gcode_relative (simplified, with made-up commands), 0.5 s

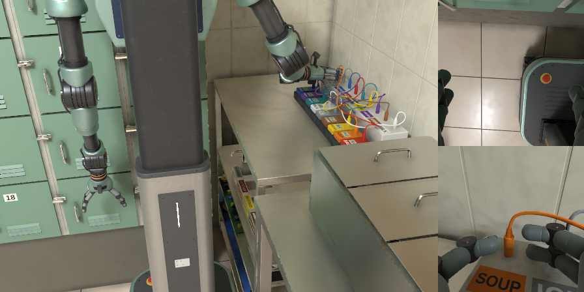R 402 -711 996, 24 -96 -12, -97 -25 6, 23, tips 0 -20 130, 12 19 130, -12 22 130. L 217 263 608, 15 3 -99, 0 -100 -3, 126, tips 0 75 145, 12 -74 147, -12 -74 147. Base. Camera -1239 37 1641, 86 -13 -49, -17 -99 -3

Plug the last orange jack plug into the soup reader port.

T1 G91 G1 X-0.4 Y59.3 Z81.5 A-3.9 B-7.9 C5.5 S21.2
T1 M100 (middle) 0.0 -5.9 -0.8
T2 G91 G1 X0.0 Y-0.3 Z0.1
